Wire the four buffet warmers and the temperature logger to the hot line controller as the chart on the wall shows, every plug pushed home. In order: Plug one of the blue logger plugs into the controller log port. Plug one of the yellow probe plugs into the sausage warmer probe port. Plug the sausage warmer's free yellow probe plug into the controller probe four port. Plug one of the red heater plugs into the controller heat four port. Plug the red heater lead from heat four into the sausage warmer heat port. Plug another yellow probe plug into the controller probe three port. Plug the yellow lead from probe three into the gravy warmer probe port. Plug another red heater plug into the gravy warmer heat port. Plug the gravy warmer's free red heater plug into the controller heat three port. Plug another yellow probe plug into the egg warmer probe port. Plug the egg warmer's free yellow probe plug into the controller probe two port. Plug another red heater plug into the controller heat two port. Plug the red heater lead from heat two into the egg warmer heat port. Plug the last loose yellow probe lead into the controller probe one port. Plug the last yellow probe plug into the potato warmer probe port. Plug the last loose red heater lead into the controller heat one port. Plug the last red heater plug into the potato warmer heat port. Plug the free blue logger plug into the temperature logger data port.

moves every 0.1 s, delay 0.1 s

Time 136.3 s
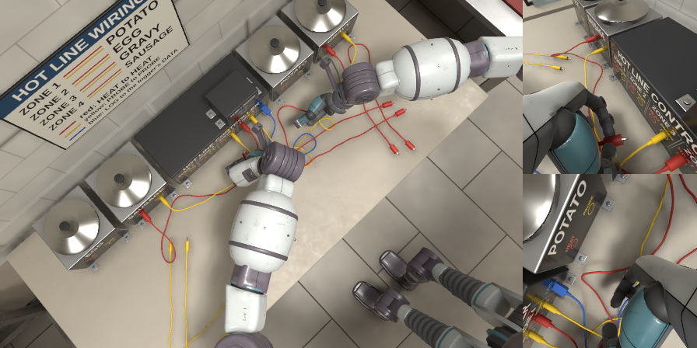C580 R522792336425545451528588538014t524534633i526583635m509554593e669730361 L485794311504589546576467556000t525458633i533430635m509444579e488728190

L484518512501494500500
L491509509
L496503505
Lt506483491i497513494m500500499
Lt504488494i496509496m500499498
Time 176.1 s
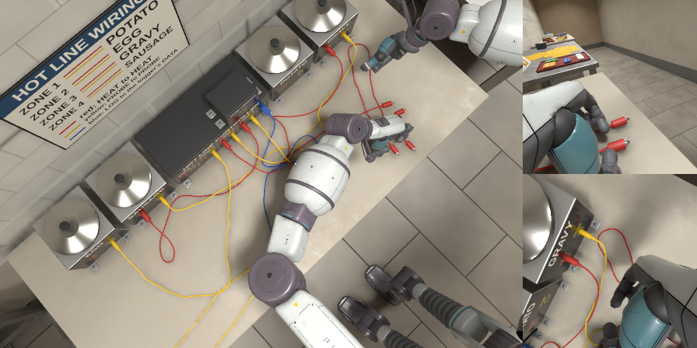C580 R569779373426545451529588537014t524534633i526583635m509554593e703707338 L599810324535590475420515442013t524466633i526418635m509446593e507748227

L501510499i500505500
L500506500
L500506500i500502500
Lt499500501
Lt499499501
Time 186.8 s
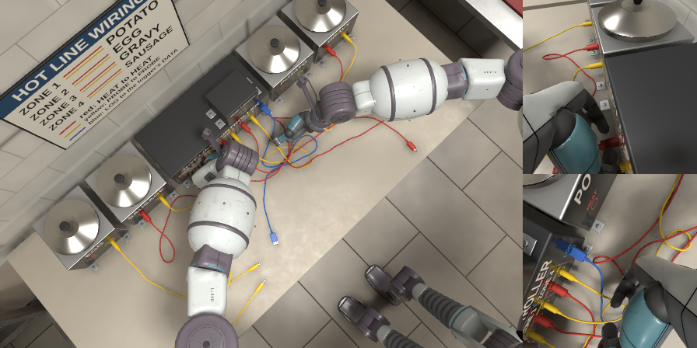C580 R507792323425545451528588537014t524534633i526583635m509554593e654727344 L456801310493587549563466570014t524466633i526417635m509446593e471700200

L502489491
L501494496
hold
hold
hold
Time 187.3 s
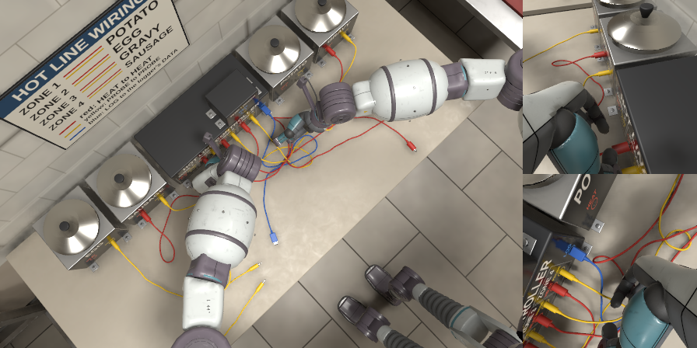C580 R507792323425545451528588537014t524534633i526583635m509554593e654727344 L458796307493587549563466570014t524466633i526417635m509446593e469697196

L502504500500499499500
L503509500
L505514501499498499500
L505515501499498499500t500499500i500502500
L505513501499498498500t500496500i501505500
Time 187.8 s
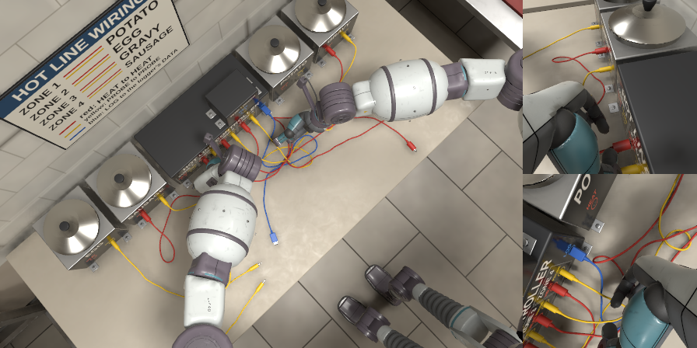C580 R507792323425545451528588537014t524534633i526583635m509554593e654727344 L459800307493587548562466571014t524466633i526417635m509446593e470699197

L503511500499498498500i501505500
L502507500i501505500
Lt500498500i500505500
Li500505500
L499499500t500498500i501505500
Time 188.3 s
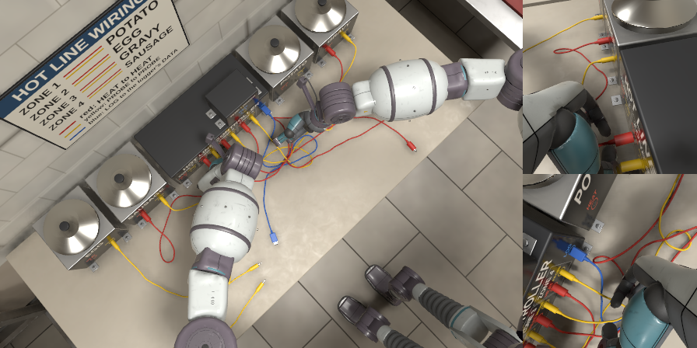C580 R507792323425545451528588537014t524534633i526583635m509554593e654727344 L460804307494588547559465573006t524462633i527424635m509446593e471702199

Lt500497500i501505500
Lt500496500i501505500
Lt500496500i500505500
L500499499t500496500i500505500
Lt500496500i500503500
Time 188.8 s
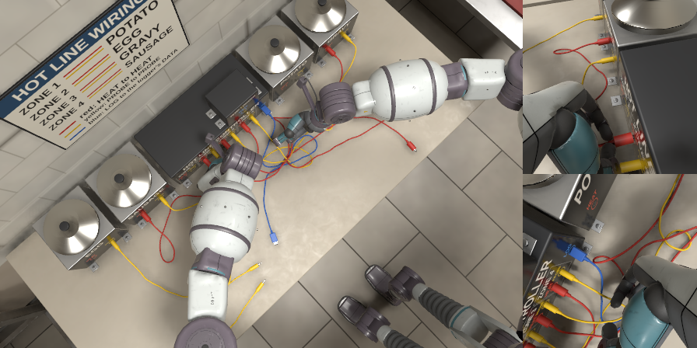C580 R507792323425545451528588537014t524534633i526583635m509554593e654727344 L460804307494588547559465573000t524457633i528432636m509446593e471702199

L499499500t500496500
L498499502t500496498i501504498
L496497504i501505498m500500498
L494497506t501496498m500500497
L492497508i501505497m500500497
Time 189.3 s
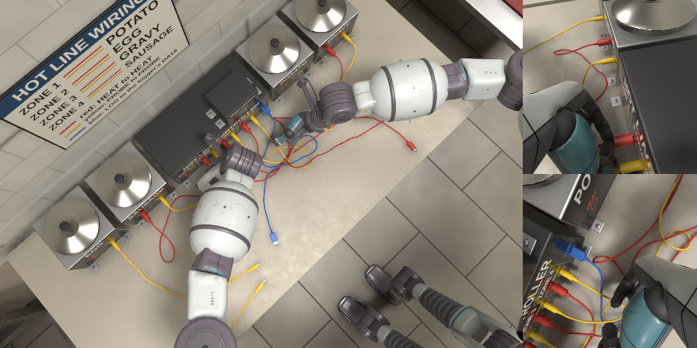C580 R507792323425545451528588537014t524534633i526583635m509554593e654727344 L460804307494588547559465573000t524454633i528434636m509446592e471702199

L492499509i501505497m500500498
hold
L494499507t501501499i501501498
L496500505t500509502i499492499m500500502
L498500502t500513502i498486499m500500503
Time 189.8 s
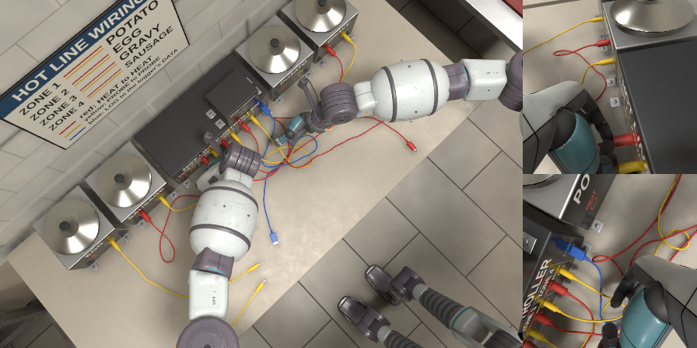C580 R508791322425545451528588538014t524534633i526583635m509554593e654727344 L459803307494588547559465573000t524453632i527432636m509446589e471702200

L500501500t500513502i498486500
L501502498t500507500i499490500m500500502
Lt500502499i500497500
hold
Li500501500
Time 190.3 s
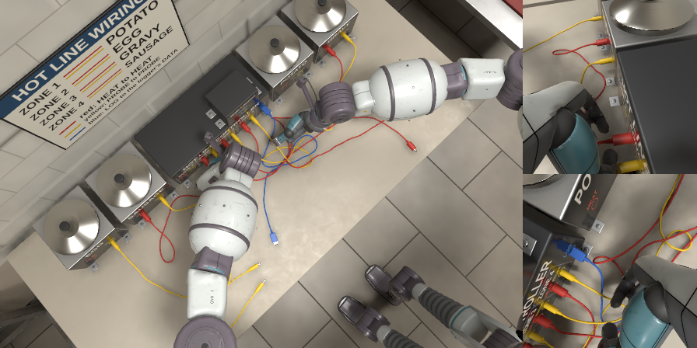C580 R507792323426545451528588537014t524534633i526583635m509554593e654727344 L459804308494588547559465573015t524466634i526416635m509446593e471702199

R501500501 L500499500
R507499506 L501497498
R515496512 L502492495
R529493523 L508487492500497501500e498489496
R540490531 L516484492499494501500
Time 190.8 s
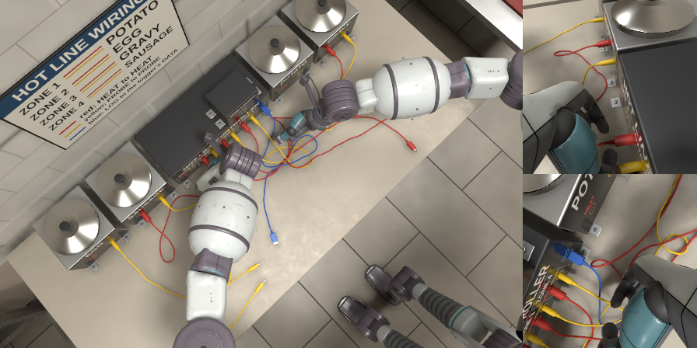C580 R510791325425545451528588537014t524534633i526583635m509554593e657726344 L460802307494588547559465573014t524466633i526417635m509446593e470701198

R548489538 L532487498498485501500
R550490540 L547494504497476501500
R550490542 L559500512496469502500
R550489542e543481496 L564503516495465502500
R550488541e541480495 L568505517494463501500e539521560
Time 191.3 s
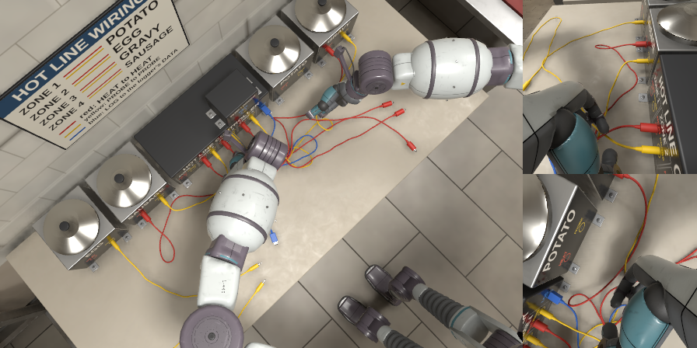C580 R533786343425545451528588537014t524534633i526583635m509554593e679719344 L476797306478589540535469588014t524466633i526417635m509446593e475701208

R550488540 L568504516494463501500
R548487538 L567502517494463500500
R545490535 L566505516493463499500
R533492527 L566505517494463498500e546520542
R522495519 L565505517495463498500e543517536
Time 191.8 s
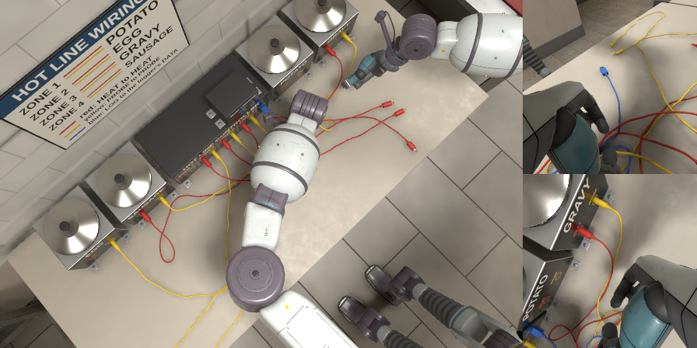C580 R558780363425545451528588537014t524534633i526583635m509554593e698711340 L509799312459591510474478594014t524466633i526417635m509446593e496712234

R510498508 L563503517495463498500
R503500503 L562506515495464496500
L562503516496464496500
L561504516497463496500
L562504515498463495500
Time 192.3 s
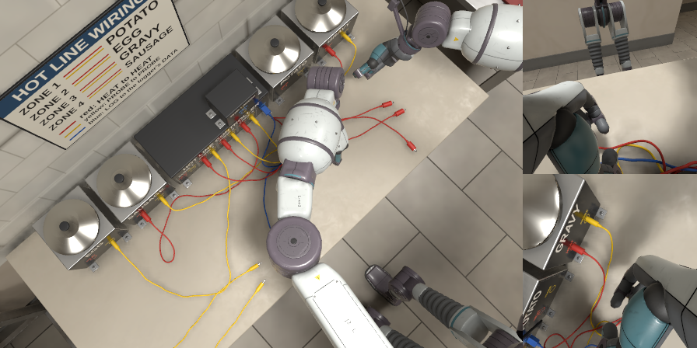C580 R563779368425545451528588537014t524534633i526583635m509554593e701709338 L541800319467592477422487561014t524466633i526417635m509446593e516722248

L561504514498463494500
L560504514499463494500
L560504514500463494500
R500500500 L560504513501463494500e486518483
L560504512501463493500
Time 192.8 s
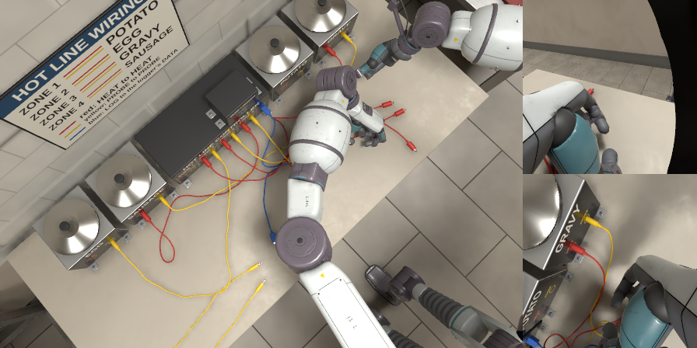C580 R563779368425545451528588537014t524534633i526583635m509554593e701709338 L573802325495591460400495502014t524466633i526417635m509446593e520732248

L558503511502464493500
L554504510503466494500
L542502507503473495500
L529502504503482496500
L514501502502490497500
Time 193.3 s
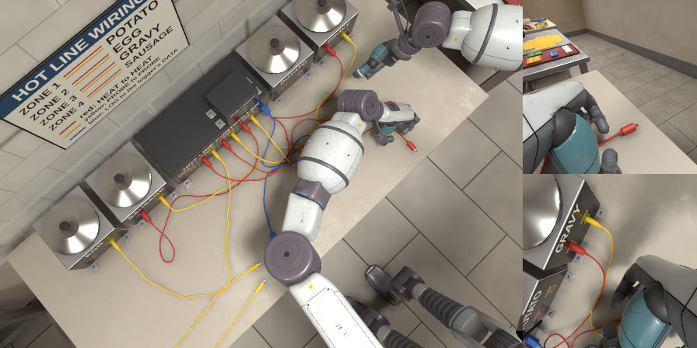C580 R563779368425545451528588537014t524534633i526583635m509554593e701709338 L602804331524591466415502447014t524466633i526417635m509446593e514739240

hold
hold
hold
L500500500501500500500
L502501499
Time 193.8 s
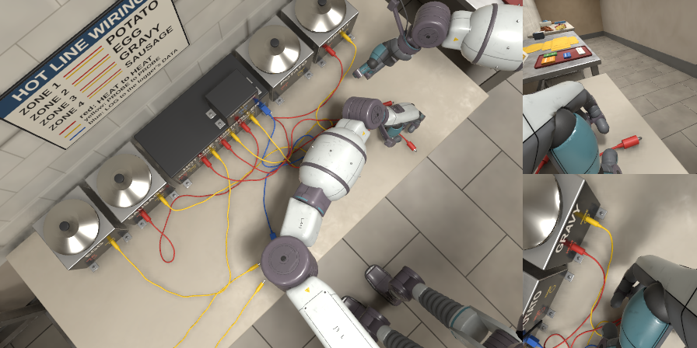C580 R563779368425545451528588537014t524534633i526583635m509554593e701709338 L606804331529591470420505440014t524466633i526417635m509446593e513741238

L504504497
L509508494
L513512491500499501500
L515515489
L514516490
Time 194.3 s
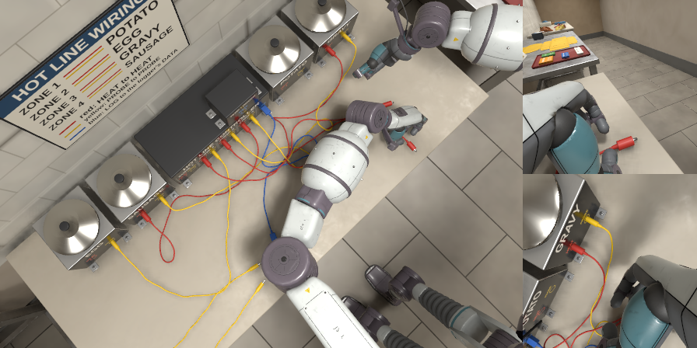C580 R563779368425545451528588537014t524534633i526583635m509554593e701709338 L609807329528591471420505440014t524466633i526417635m509446593e513742237

L510515493501499500500t500497500i500503500
L505514497t500496500i500505500
L501511499t500496500
L500508500i500504500
L500508500i500503500
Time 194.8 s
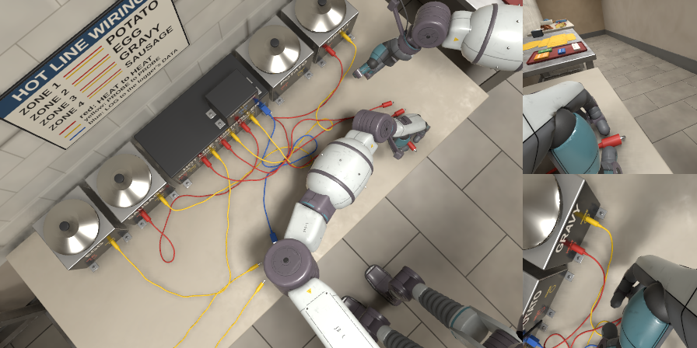C580 R563779368425545451528588537014t524534633i526583635m509554593e701709338 L613813326528592472421505439009t525463632i526421635m509446593e514746236

Lt499499501
Lt498499502i500501500
Lt498498502
Lt499498500i501505498m500500499
Lt499493498i502510496m500501496
